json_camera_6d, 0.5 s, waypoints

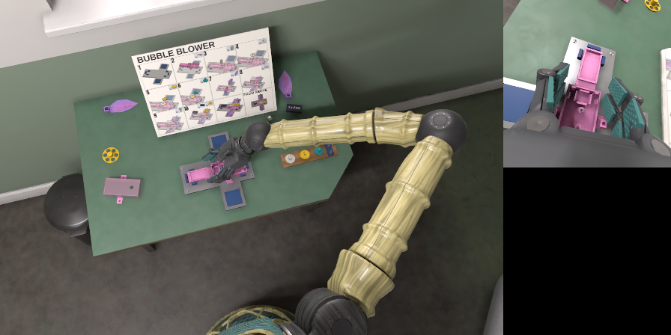R -123 4 1438, -64 41 66, -24 -91 33, 65. Base. Camera 2141, 0 -35 -94
{"arm": {"position": [-0.123, 0.004, 1.438], "rotation": [-0.733, -0.052, -0.678, -0.242, -0.912, 0.331], "gripper": 0.065}, "base": [0.000, 0.000, 0.000]}

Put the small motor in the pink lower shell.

{"arm": {"position": [-0.110, -0.029, 1.395], "rotation": [-0.750, -0.137, -0.647, -0.123, -0.932, 0.340], "gripper": 0.032}, "base": [0.000, 0.000, 0.000]}
